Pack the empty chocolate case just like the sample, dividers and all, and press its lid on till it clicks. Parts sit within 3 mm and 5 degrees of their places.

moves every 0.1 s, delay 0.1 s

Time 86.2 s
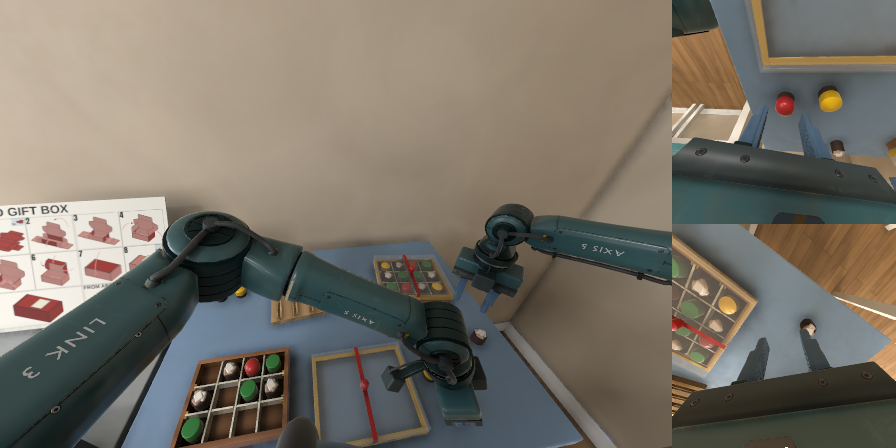C534 R576610334500600500580500440044e624541278 L552621291535594497510499599044e462544301

L500506500
L500502500
hold
L500500499500500500479
hold
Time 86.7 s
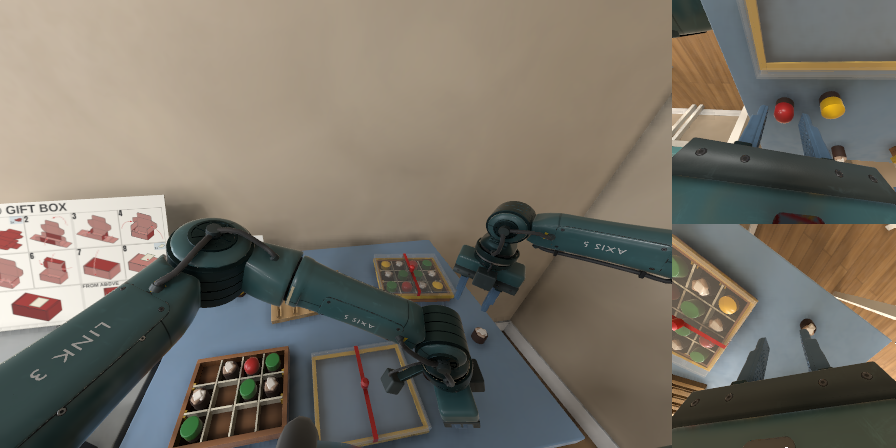C534 R576608334500600500580500440044e624541278 L552622291535594497510499599043e462547301

L500500500
hold
R500500499e500496500 L500498500
R502500497 L500491500
R504500494 L499483500
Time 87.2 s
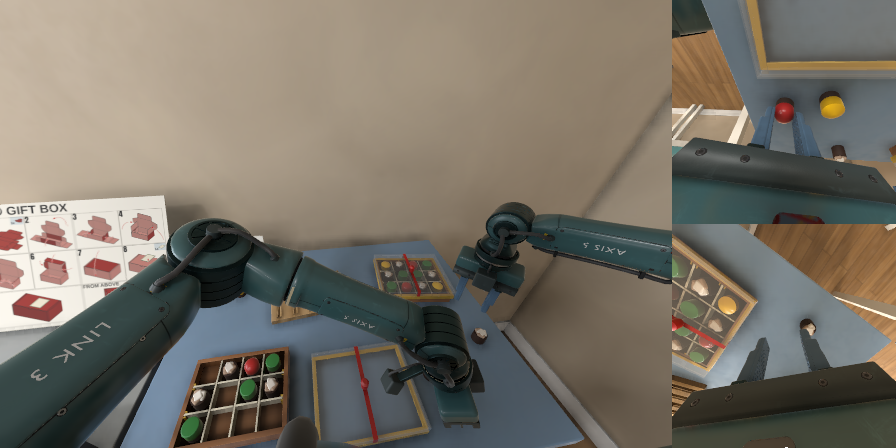C534 R576609334500600500580500440044e624542278 L552623291535594497510499599026e462547301

R506501489 L491475500500502500500
R508500485 L480471500500505500500
R509503483500499500500 L464477498500507500500
R509507484 L451487497500507500500
R507512488 L445495497500507500500
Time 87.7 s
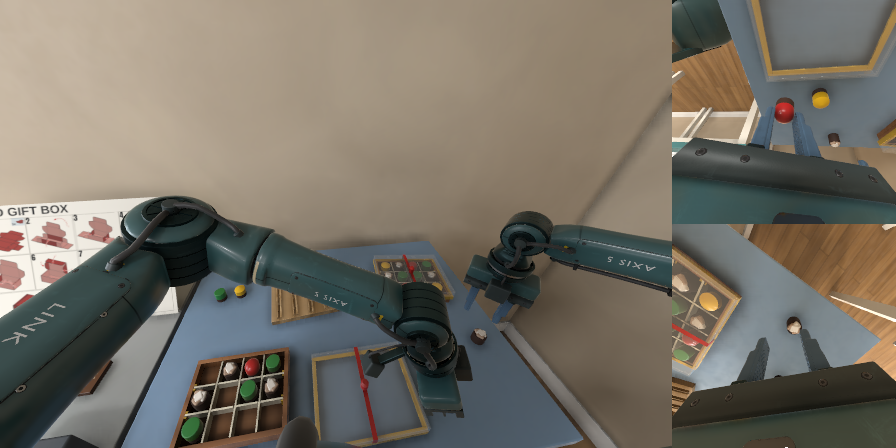C534 R580610327500600500580500441044e627542272 L541611290535593495517499598026e453540303

R505515492 L443499497499508501500
R503514496500499500500 L443500496499508501500
R501510498 L443501496500508501500
R500505499 L443501496500508501500
L443501497500508501500
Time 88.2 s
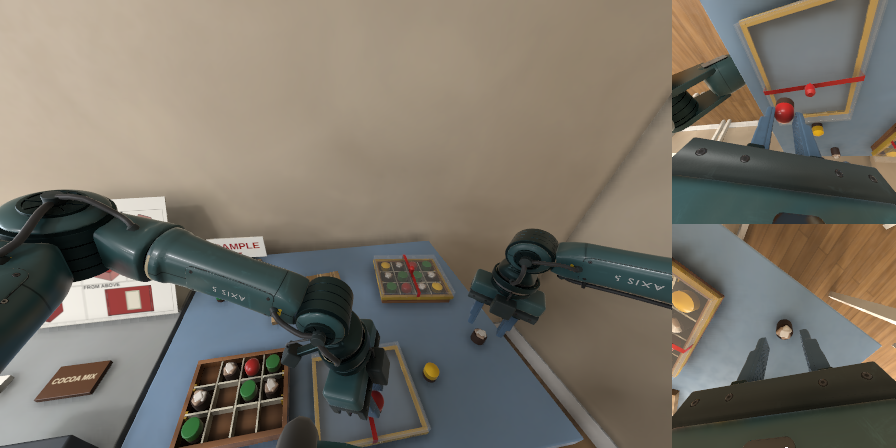C534 R582616324500600500581500441044e628544268 L515610288534593490529499596026e424538302

L443501497499508500500
L443501496499508500500e447498472
L443501496500508501500e450497468
L443501497500508501500e451497463
L442501497500507501500e454499458
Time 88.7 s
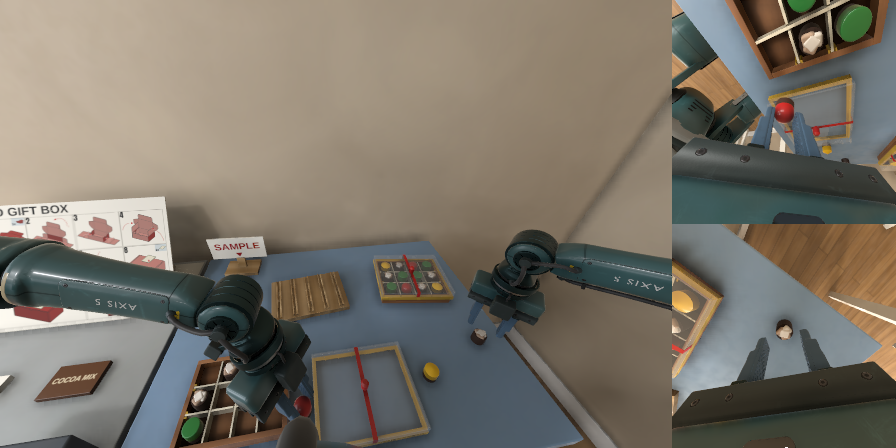C534 R582617324500600500581500441044e628544268 L482610286532594485544499590026e396537288

L442501497500507501500
L444502497500508501500
L447503497499508501500
L458505497499506501500
L472506499500504501500
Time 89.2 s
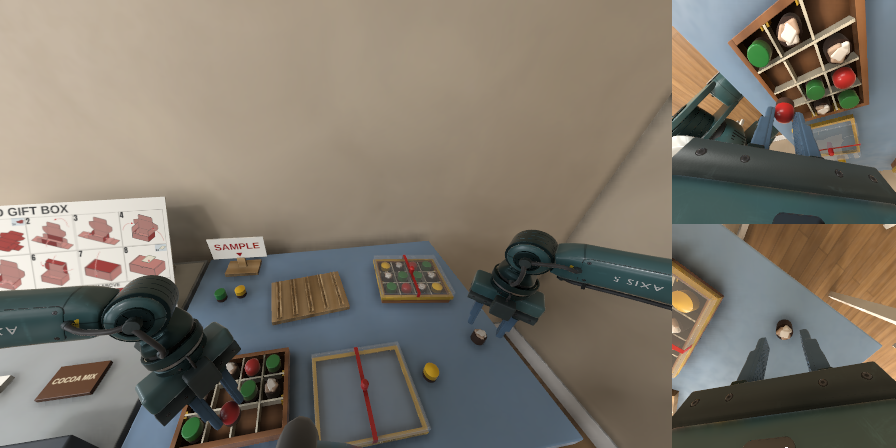C534 R582617324500600500581500441044e628544268 L454611284530594481555499583026e374538265

L487505500
L496502500
hold
hold
R500508500 L500512499499501500500
R500515500500500501500 L500523499e504507508
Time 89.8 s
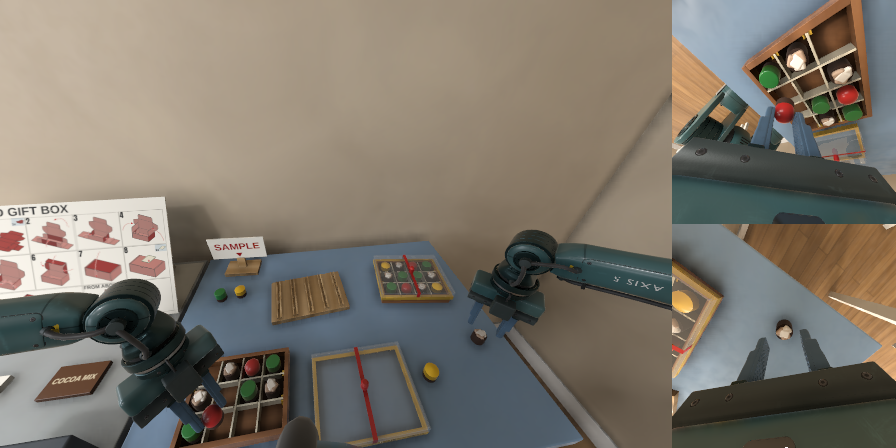C534 R582617324500600500581500441044e628544268 L449612284529594480557500582026e371539259

R501518500 L500525499e504507508
R501514500 L500518500
R500509500 L500511500
R500506500 L500505500
R500503500
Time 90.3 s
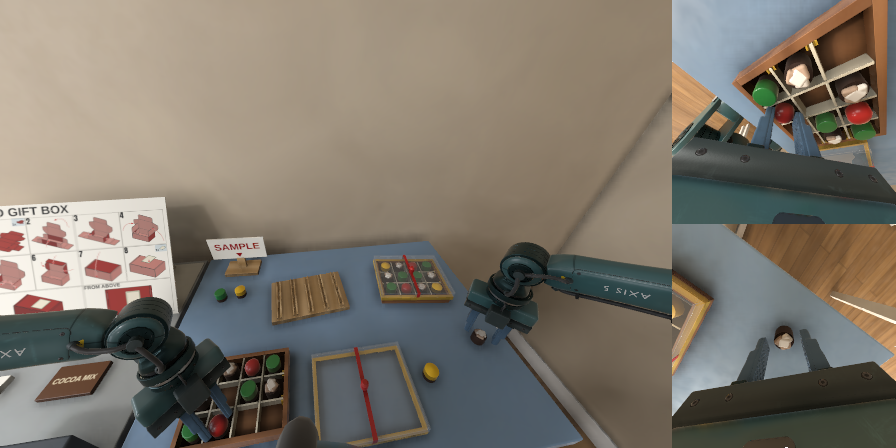C534 R582624324499600500581501441044e628545270 L449622284528594479558501581026e373542262

hold
hold
R500500500500500500479 L500502500500500500511
hold
hold
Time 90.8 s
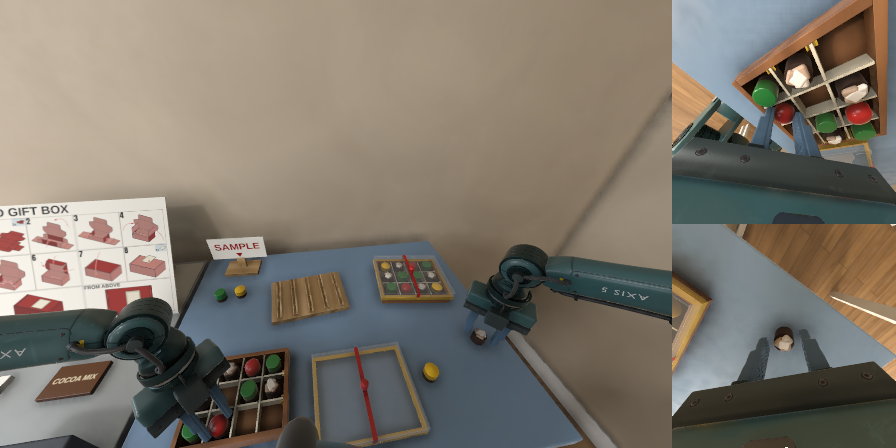C534 R582625324499600500581501441039e627545270 L449622284528594479558501581031e372543262

L500501501
R500498500 L500500501
R500491500 L500492501
R498482500 L499484504501500500500
R492473498 L496482516502500502500
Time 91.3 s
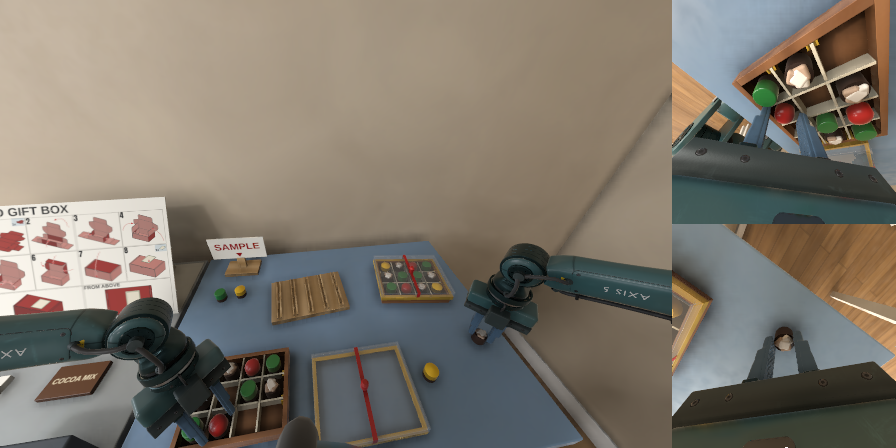C534 R582624324499600500581501441026e628545269 L449622284528593479558501581037e372542261

R483468495 L493486530503500504507
R469472491 L490492545504500506500
R455481486 L487498553505500506500e516492524
R447490483e485493531 L486501557505500507500
R445496482500501500500 L486501558505500507500
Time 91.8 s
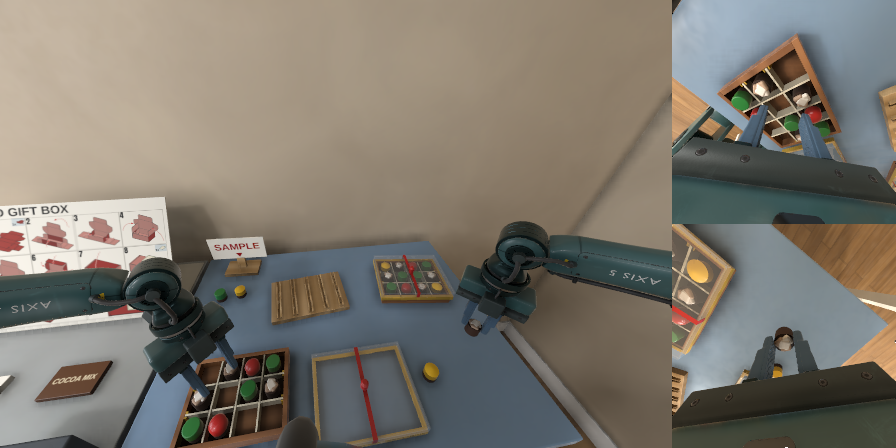C534 R570610320499600501581501441026e626543272 L445615301522596484558500581044e376538267

R445499482 L486501558505500507500
R445501482 L486502557505500507500
R445500482 L486502558505501507500
R445500482e458495544 L486501558506501507500
R445500482 L486502557506500507500
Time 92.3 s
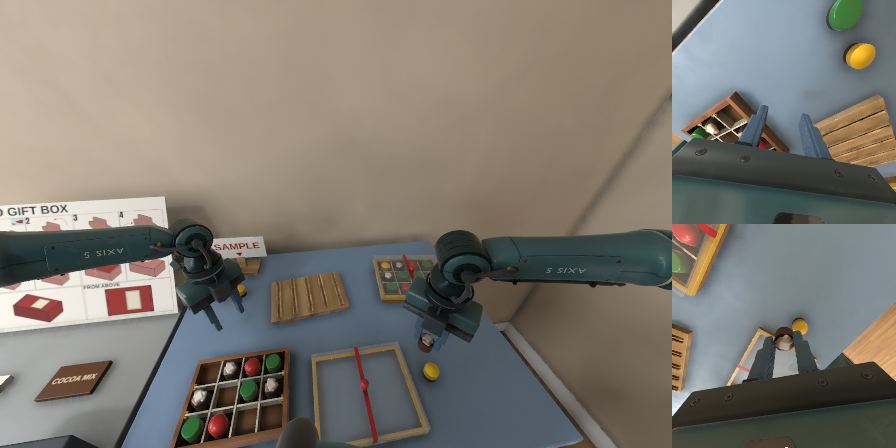C534 R541609311500600501580501441026e613541294 L438615331509599492559501581044e387537281

R445500482 L486503554506500506500
R445500482 L490505542504500505500
R445500483 L493506527503500504500
R445499482500501501500e440501524 L497504513
R445500482e437499518
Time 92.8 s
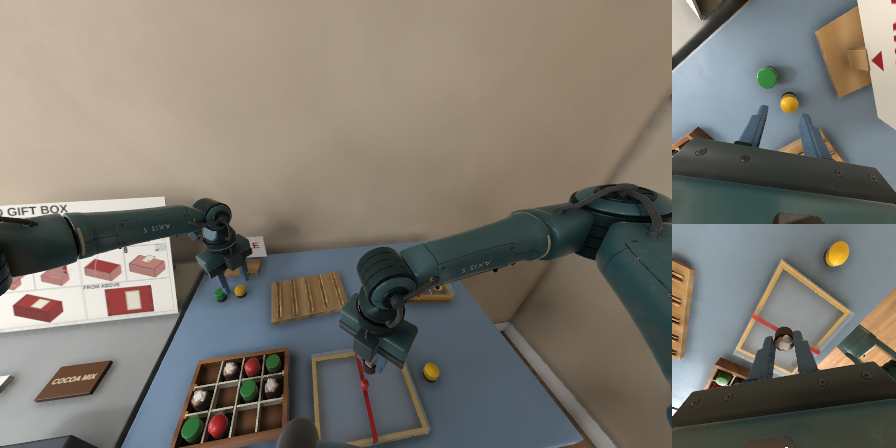C534 R512609302500600500580500441026e584540314 L432616355500600499559501581044e399540291

R445500482e439501513
R445500483
R445500483
R445501482
R446502482
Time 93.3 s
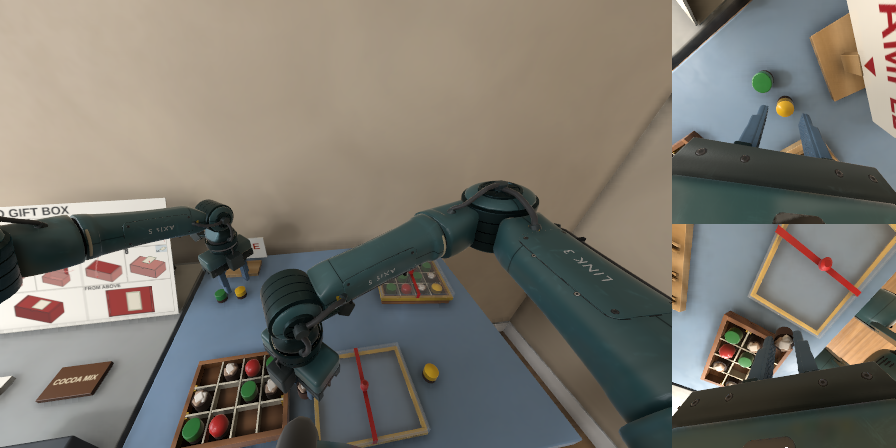C534 R483610293500600500580500440026e552542319 L432618356499600500559500581044e400541291

R449504484
R462508488
R477509493
R490507498 L500500500
hold
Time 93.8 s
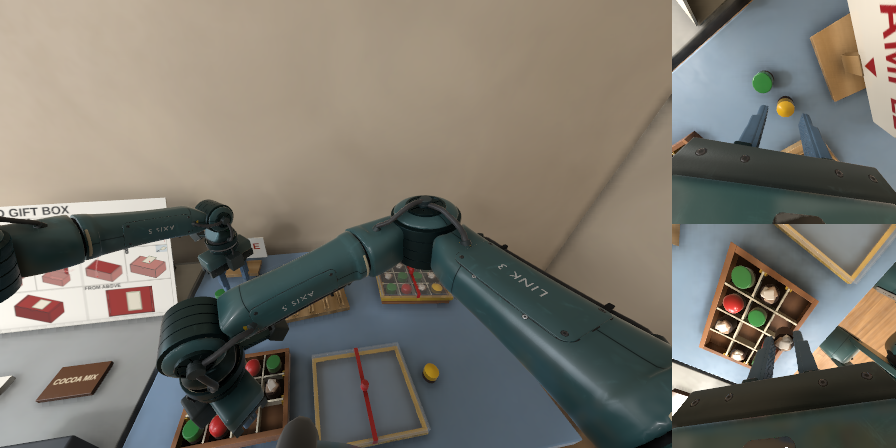C534 R461612285500600500580500440026e529546315 L432618356499600500559500581044e400541291

hold
hold
R500512502 L500506501
R499523503500499500500 L500512501
R499525502 L500515501
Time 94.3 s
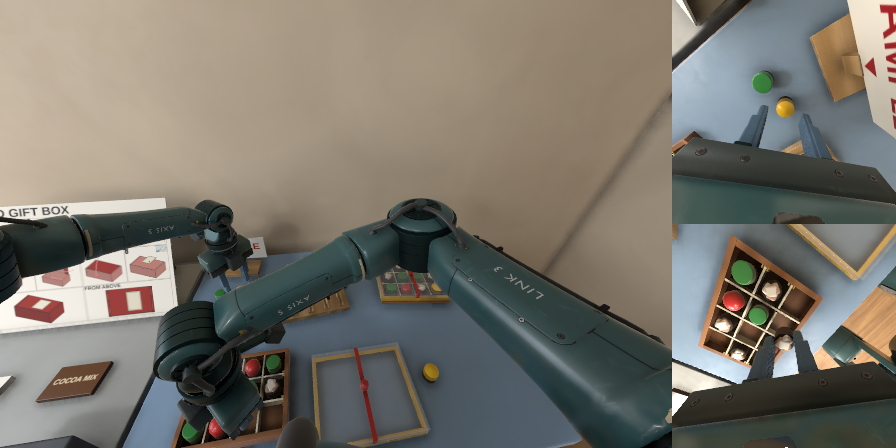C534 R460615285499600500580501440026e528547315 L432618356499600500559500581044e400542292

R500518501500499500500 L500513501
R500511500 L500509500
L500506500
R500501500
hold
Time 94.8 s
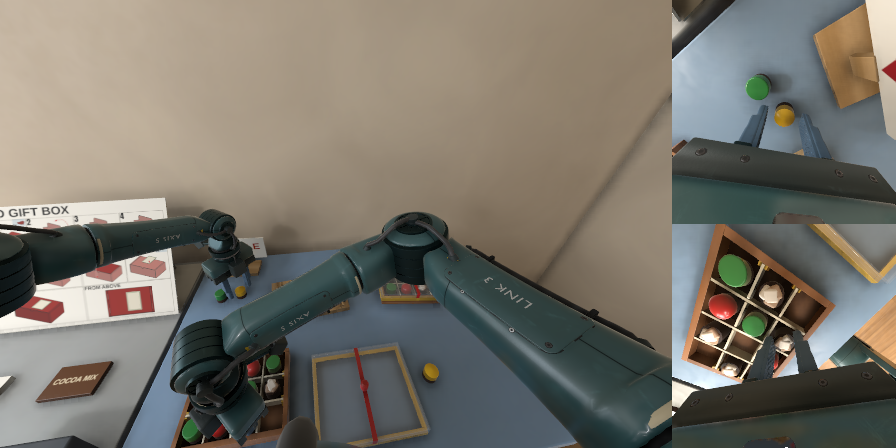C534 R460623286499600500581500441026e527552314 L431624356499600500559500581044e401545292

L501500500
R500500500500500500511 L501500500500500500479
hold
hold
hold
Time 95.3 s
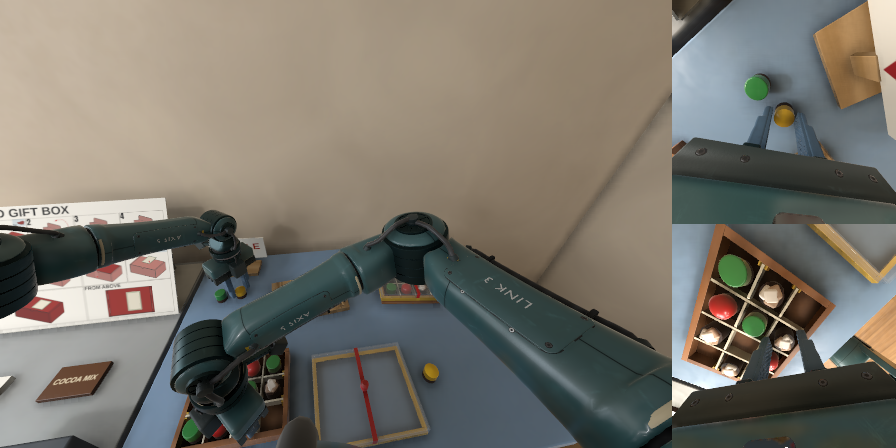C534 R460623286499600500581501441037e527552314 L432624356499600500559500581028e401545292

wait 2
R500495500 L500495500
R500487500 L500487500
R508482502 L500478495
R520483505 L501472487
R534488508500500500507 L501474474e480477484
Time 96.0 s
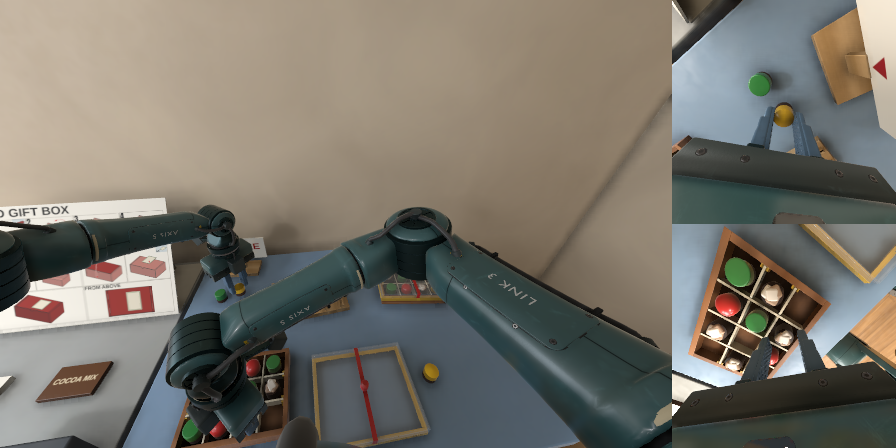C534 R461619286499600500581501441037e529549315 L432620356499600500559500581026e400542291

R545495510 L502482459500499500500
R552499511 L503491449
R553500512 L503496446
R553500512 L503499445
R553501512e555493498 L504500446499499499500
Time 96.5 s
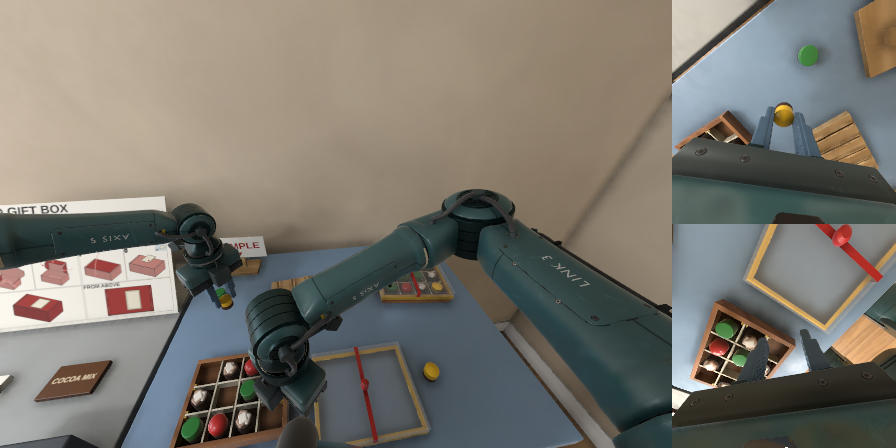C534 R484615291499600500581501441044e552545319 L433610335499600501558500581026e387533280

R553501512e557492493 L504500446
R553500512e557494487 L503501446499499500500
R552500512e559493483 L503503454
R552501511 L502505468
R552500512 L501504483
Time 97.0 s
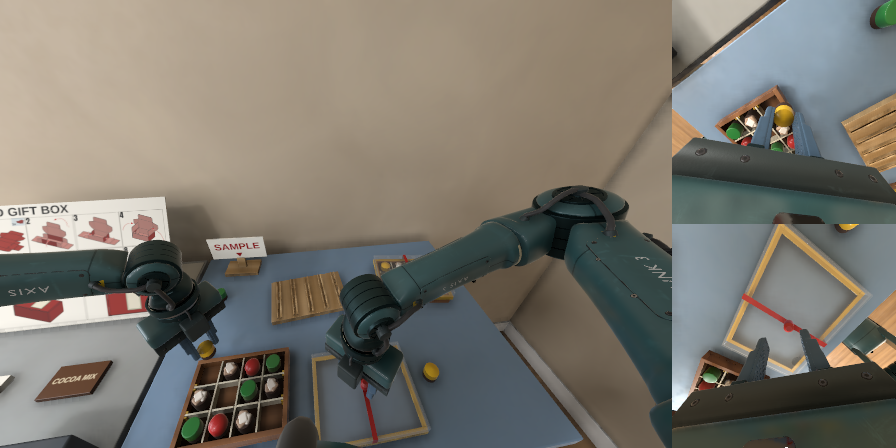C534 R511616297498600500581501441044e582542315 L435612308499600501557500582026e377532267

R553501512 L500504492
R552500512
R551501511
R544503510
R531505507
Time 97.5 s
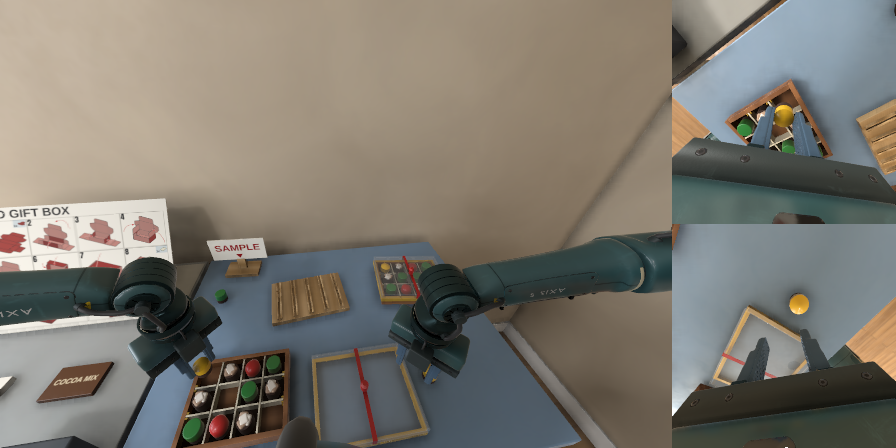C534 R539617303499600500581501441044e611542296 L435614303499600500557500582026e375533265

R517505504
R507503502
hold
hold
hold
L501511501500501500500
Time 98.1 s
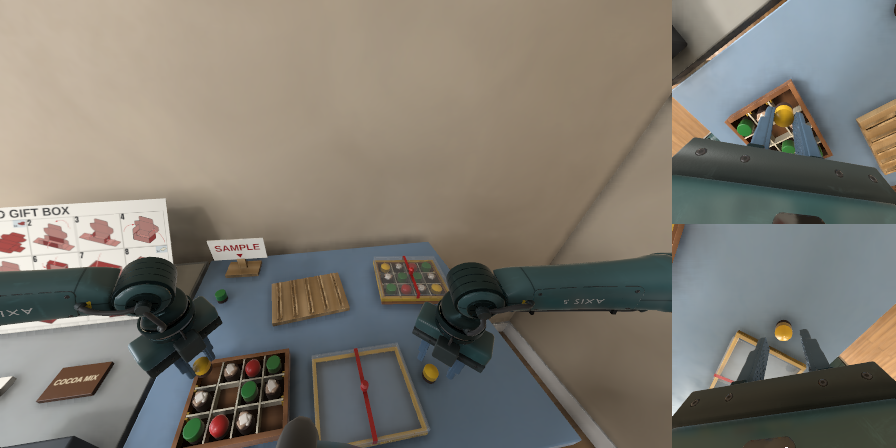C534 R548618305499600500581501441044e618543287 L435614303499600500557500582026e375533265

L502522501
L501524501501501500500
L500518500
L500510500
L500505500500500500511
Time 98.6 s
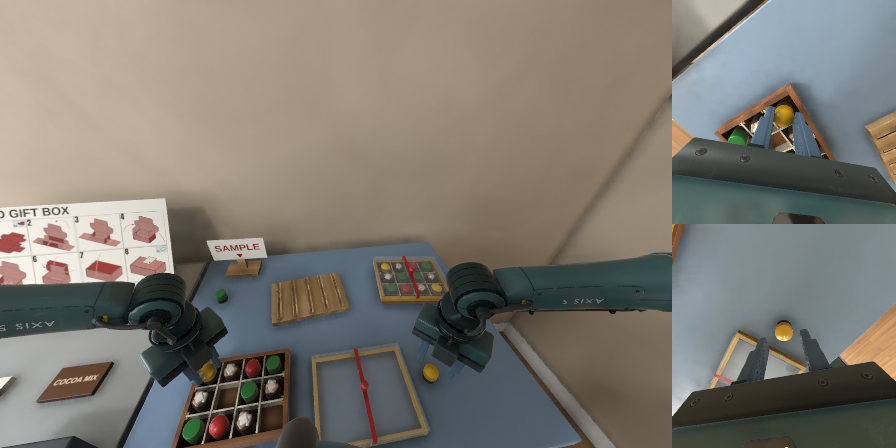C534 R548618305499600500581501441044e618543288 L435622303499600501558500581026e376537268

hold
hold
hold
L500498500
L500491500
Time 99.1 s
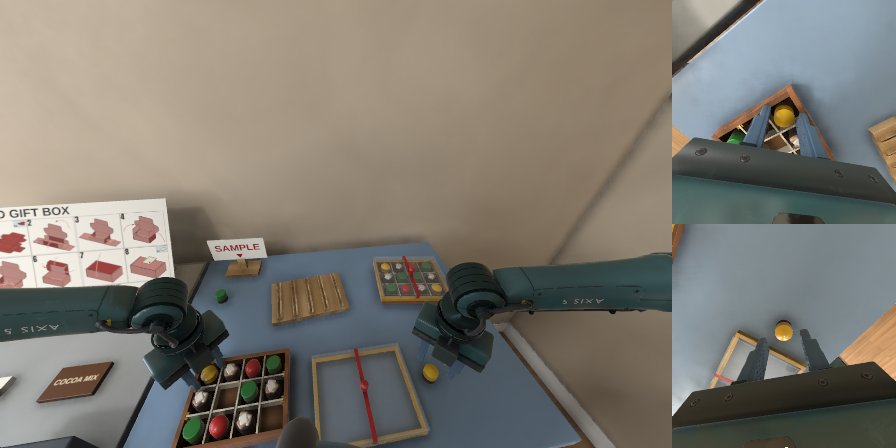C534 R548618305499600500581501441044e618543288 L435624303499600501558500581037e377538268

L501484498
L501482489500501500500
L502485479500501500507
L502491476499501500500
L503497480e496498493
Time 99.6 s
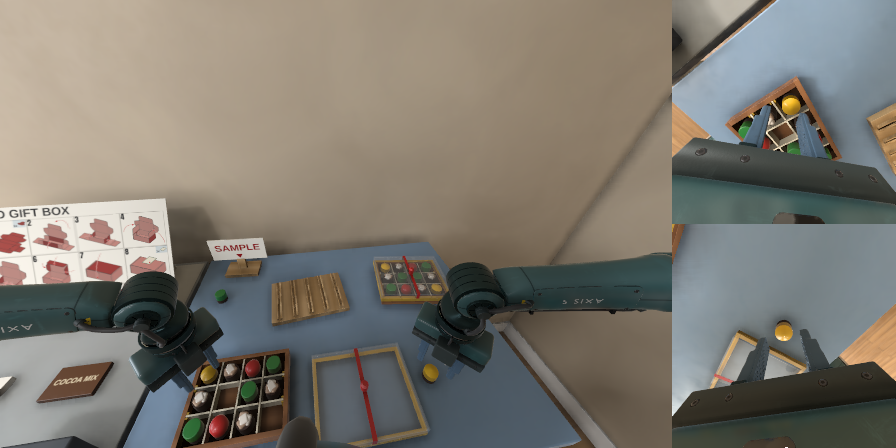C534 R548618305499600500581501441044e618543288 L436617299499600501559500581041e375536264

L502500488e498496497
L500500495500501500500e499498498
hold
hold
hold
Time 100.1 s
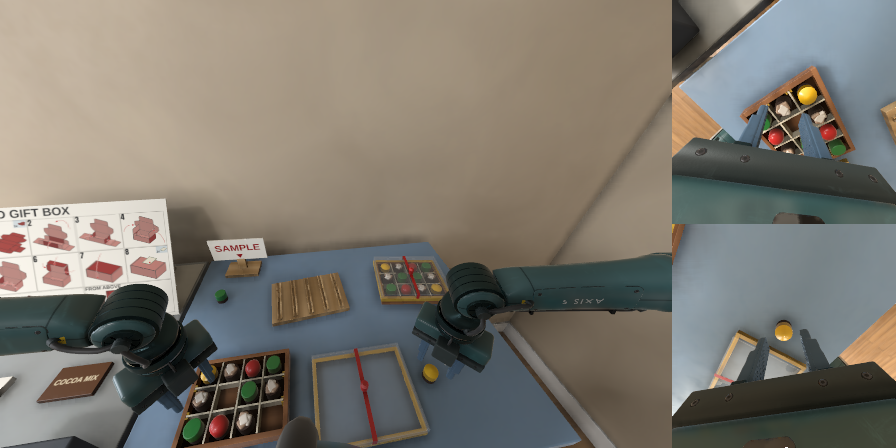C534 R548618305499600500581501441044e618543288 L436616293499600501560500580044e373535262

hold
L500511500
L500521499
L500521499
L500512500
L501506500
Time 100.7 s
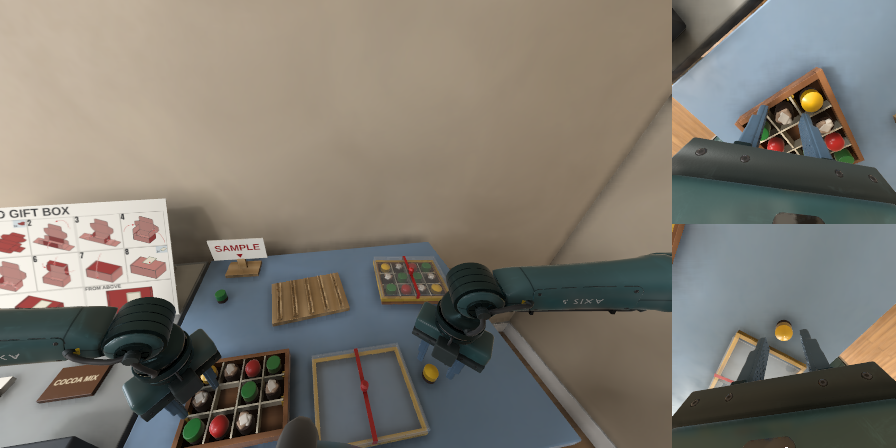C534 R548618305499600500581501441044e618543288 L436623293499600501560500580044e374538264

hold
hold
L499500500500500500479
hold
hold
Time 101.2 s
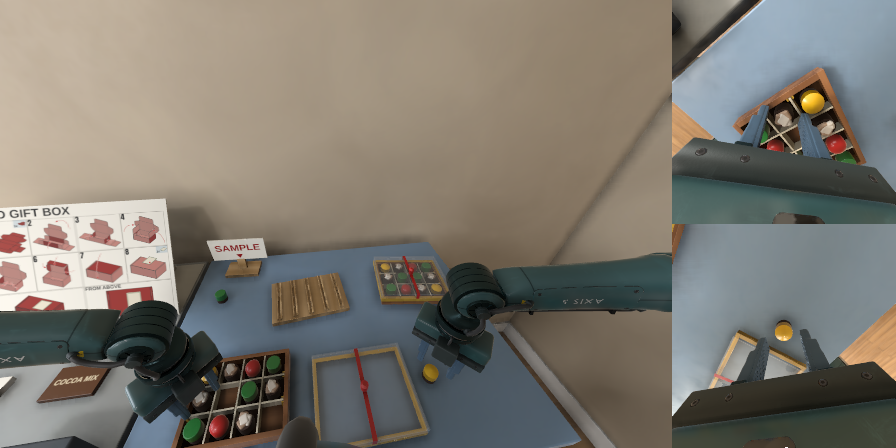C534 R548618305499600500581501441044e618543288 L436624293499600501560500580038e374539264

hold
hold
hold
L500498500
L500491500
L500483500
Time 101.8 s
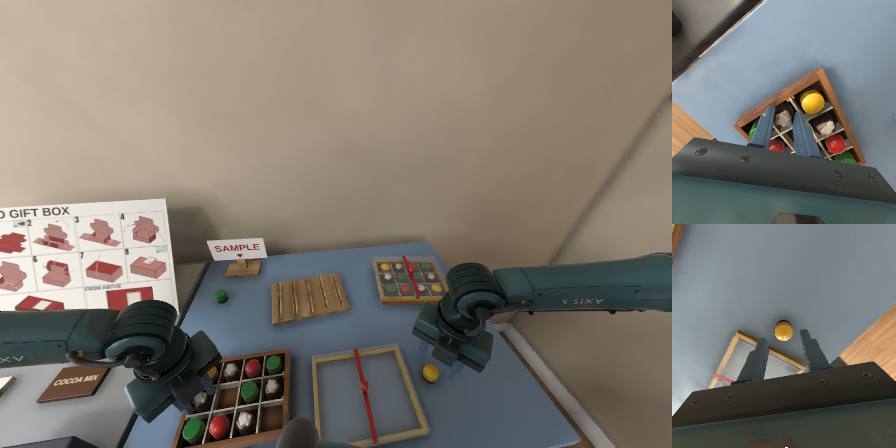C534 R548618305499600500581501441044e618543288 L436624293499600501560500580026e374539264

L501480500500499500500
L501482500500498500500
L501487500
L502491500
L502495500
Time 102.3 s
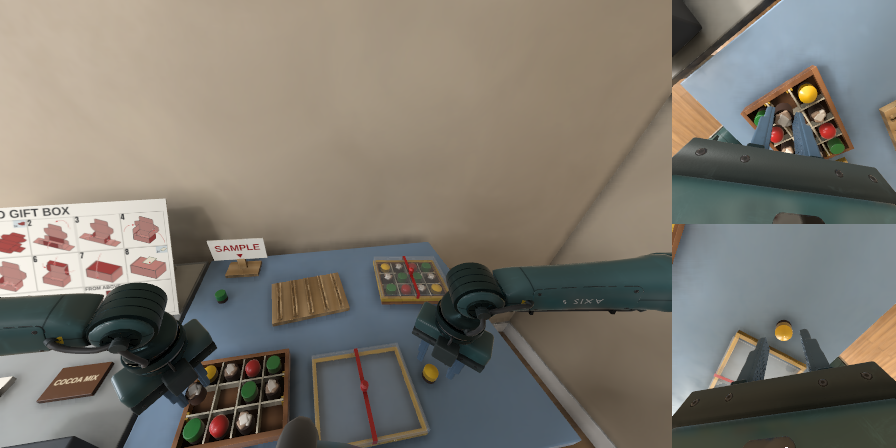C534 R548618305499600500581501441044e618543288 L437615293499600501559500581026e373535262

hold
hold
hold
L500512500e502502504
L500522500501499500500e504507507
L500524500e503508507
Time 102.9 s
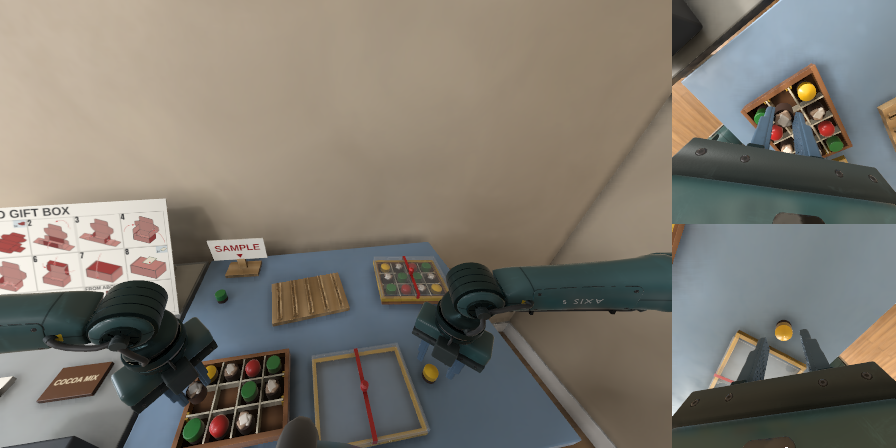C534 R548618305499600500581501441044e618543288 L437615293499600501559500581026e374535263

L501518500e503508506
L500511500
L500505500500500500511
hold
hold
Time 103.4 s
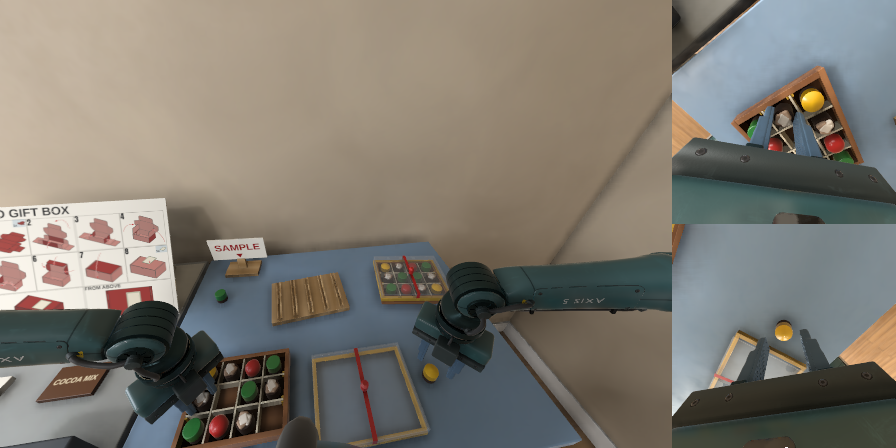C534 R548618305499600500581501441044e618543288 L437624293499600501558499581033e375538265

hold
L500498500
L500491500
L501484499
L506483495
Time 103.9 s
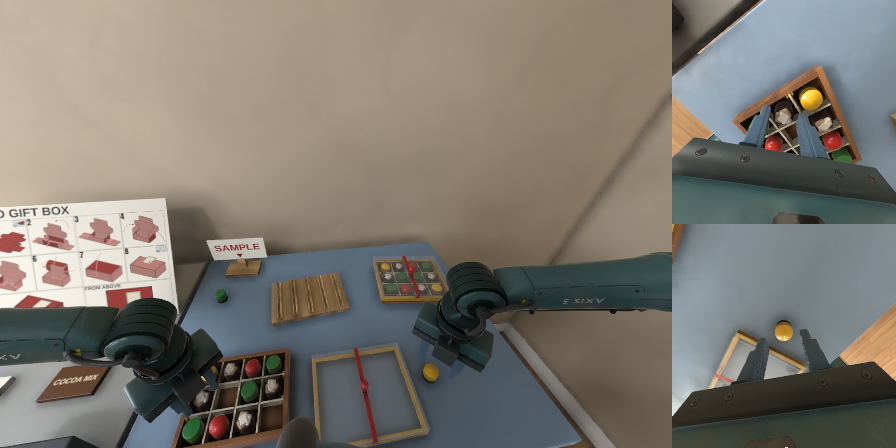C534 R548618305499600500581501441044e618543288 L437622293499600501558499581037e375537265

L513486489499501500507
L521492484
L524497481500501500500
L521500483500501500500
L514500489
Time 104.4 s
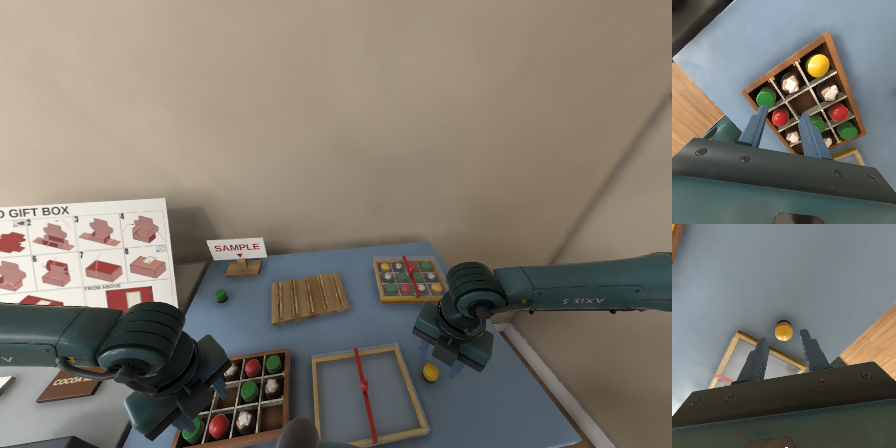C534 R548618305499600500581501441044e618543288 L446616286499600501559500581044e377535269

L507500495
L502500498
hold
hold
L500510500
L500519499500501499500
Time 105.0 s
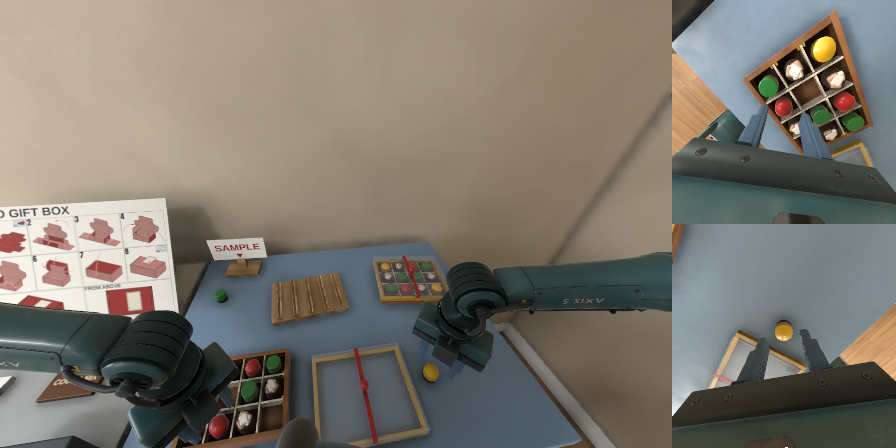C534 R548618305499600500581501441044e618543288 L449616284499600501559500580044e379536272

L500519499e503509504
L500512500500500500500e503505504
L500506500e502502503
hold
hold
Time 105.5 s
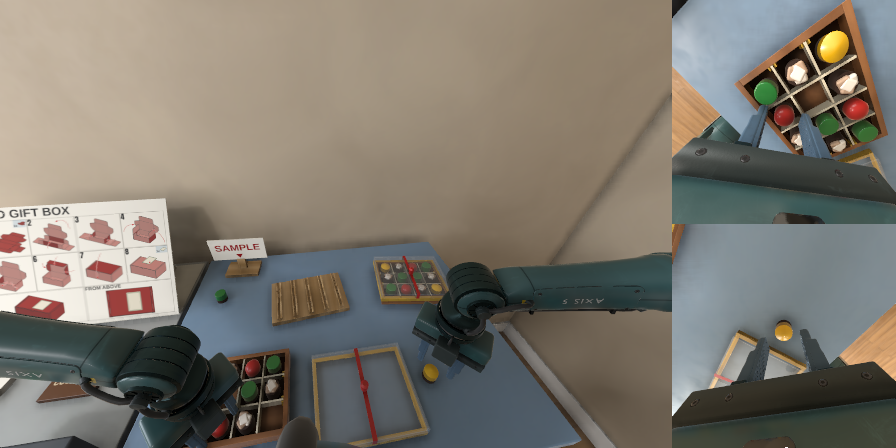C534 R548618305499600500581501441044e618543288 L449624284499600501560500580044e380540274

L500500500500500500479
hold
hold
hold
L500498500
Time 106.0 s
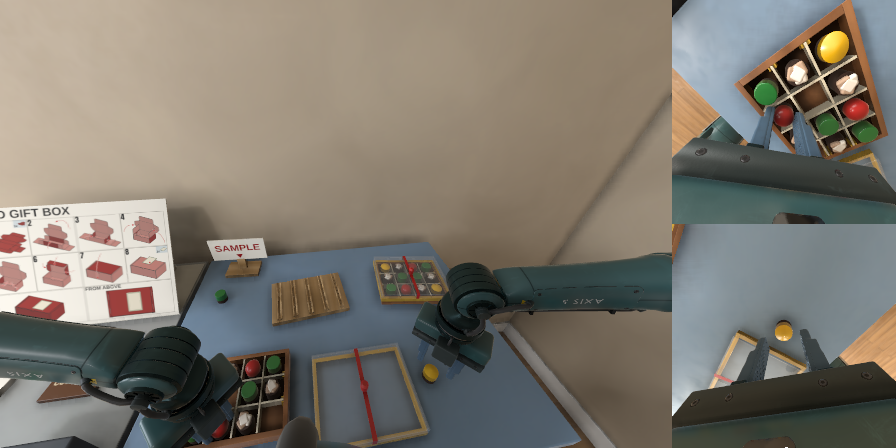C534 R548618305499600500581501441044e618543288 L449624284500600501560500580027e380540274

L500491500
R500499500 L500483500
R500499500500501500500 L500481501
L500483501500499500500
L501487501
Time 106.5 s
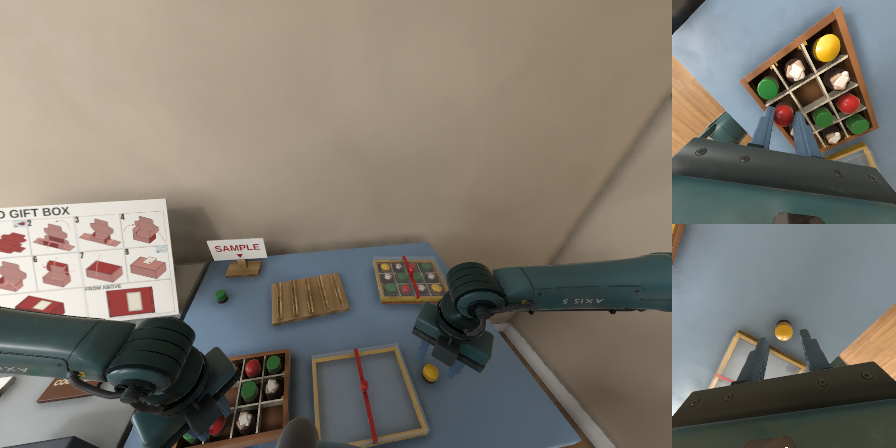C534 R548618305499600500580501441044e618543288 L449618284500600501560499580027e380537272

L501490501500499500505
hold
hold
L501500500
hold
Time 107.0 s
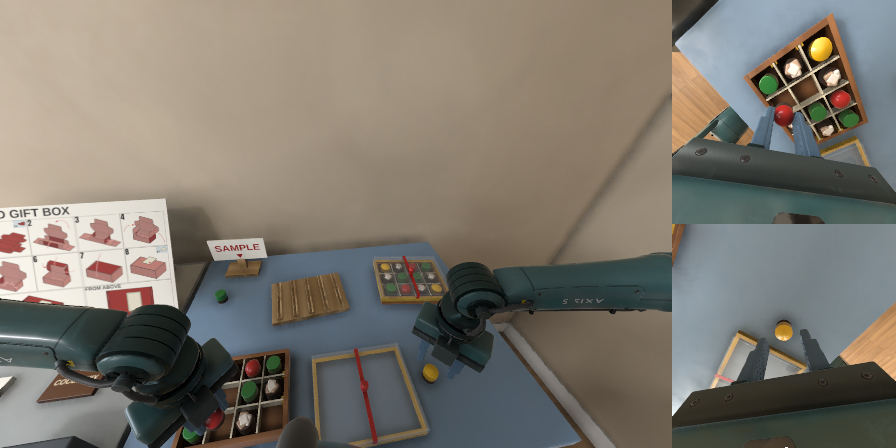C534 R548618305499600500580501440044e618543288 L449614284500600501559499581026e379534271

hold
hold
R499507500 L500512500
R499514500 L501523500
R499516500499500500500 L501524500e505511508
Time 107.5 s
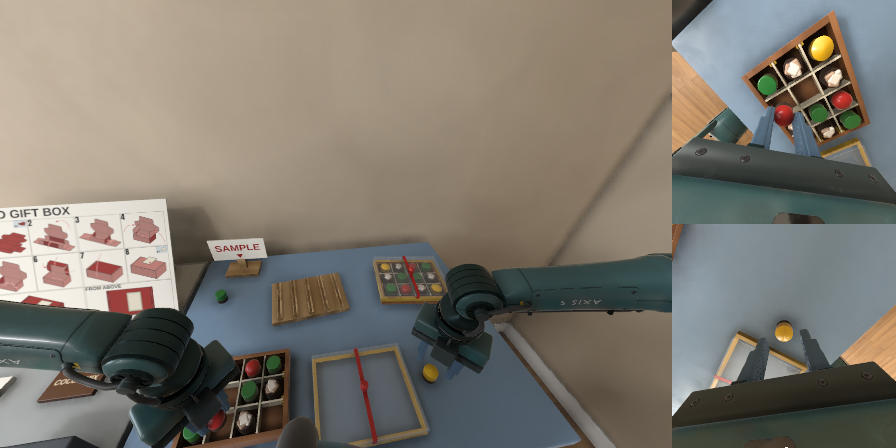C534 R548620306499600500580501440044e618543288 L449617284500600501559500581026e380535272

R500513500 L500518500
R500510499 L500510500
R500506500 L500505500
R500503500
L500500500
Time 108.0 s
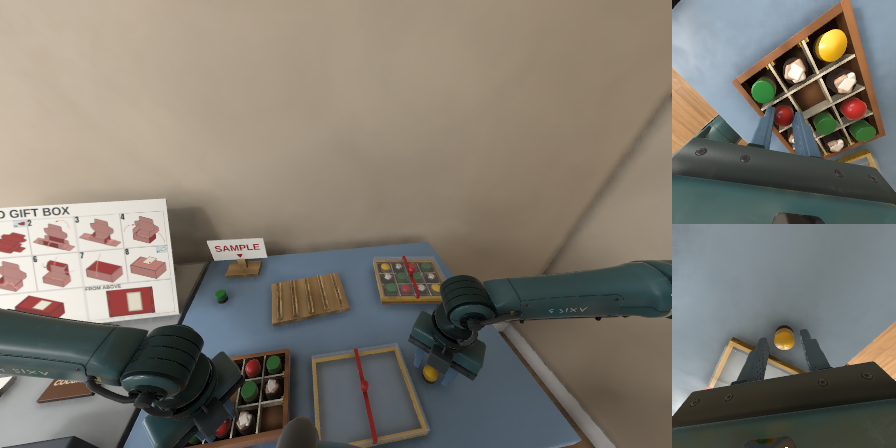C534 R547625306499600500580501440044e616545290 L449624284500600501559499581026e381540275

hold
R500500500500500500479 L500500500500499500511
hold
hold
hold
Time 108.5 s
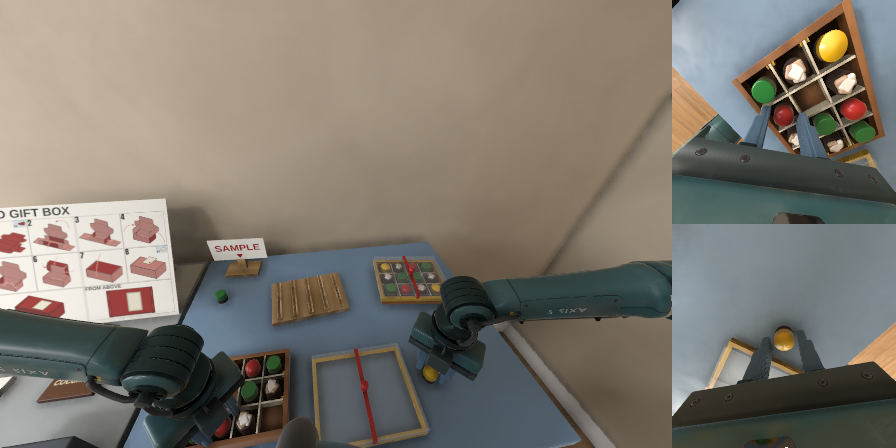C534 R548626305499600500580500440030e616546289 L449624284500600501558499581037e381540275

hold
hold
R500498500 L500498500
R500491500 L500491500
R498482500 L499484502
R492473498 L494483512
